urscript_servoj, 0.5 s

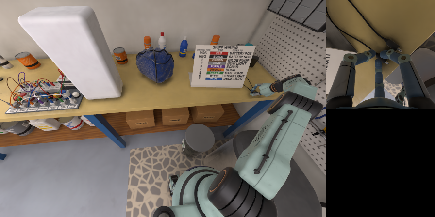R joints 51 71 36 33 55 112, 565 -547 14, 50 1 -86, -86 -2 -50, 14, tips 0 -22 147, 12 1 144, -12 1 144. Torso joints 317. Base. Head -5 55. Camera 41 204 639, 57 -5 -82, -9 -100 0
servoj([0.8893, 1.2427, 0.6267, 0.5817, 0.9564, 1.9620])
rq_move(229)
set_thumb([0.000, -0.022, 0.147])
set_index([0.012, 0.001, 0.144])
set_middle([-0.012, 0.001, 0.144])
set_torso([0.317])
set_base([0.000, 0.000, 0.0000])
set_head([-0.0856, 0.9584])

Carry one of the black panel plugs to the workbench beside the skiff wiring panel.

servoj([0.8897, 1.2360, 0.6287, 0.5796, 0.9604, 1.9650])
rq_move(254)
set_index([-0.003, 0.000, 0.137])
set_middle([0.003, 0.000, 0.137])
